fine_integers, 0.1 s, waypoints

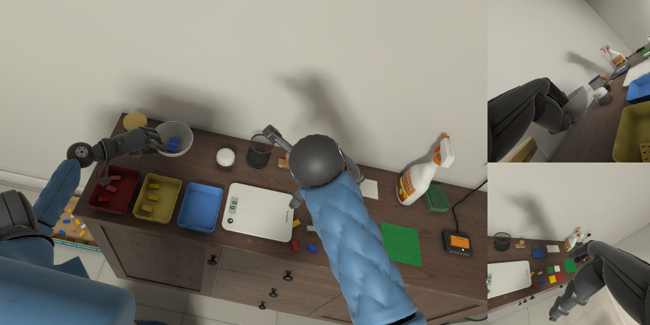R 548 35 449, 0 0 -100, 100 0 0, 96, tips 17 -13 122, 29 106 123, 6 107 125, -18 107 121. L 426 499 101, 68 -6 -73, -72 9 -69, 0, tips 17 -39 122, 24 -53 125, 6 -52 124, -14 -59 121. Camera 177 -103 1003, 42 39 -82, 81 -58 14
54845,3512,44931,-22214,-22208,-1,9600,1682,-1268,12194,2905,10595,12350,560,10699,12461,-1797,10678,12109,42591,49889,10085,-16869,18810,-7322,0,1703,-3863,12228,2404,-5336,12492,560,-5238,12387,-1368,-5931,12075

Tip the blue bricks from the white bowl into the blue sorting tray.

54906,3587,44910,-22214,-22214,24,9600,1682,-1267,12195,2905,10593,12351,560,10697,12462,-1797,10676,12109,42786,50293,10559,-16046,19789,-6442,0,2279,-7259,10351,2208,-2889,11218,560,-4229,11866,-1375,-5416,11887
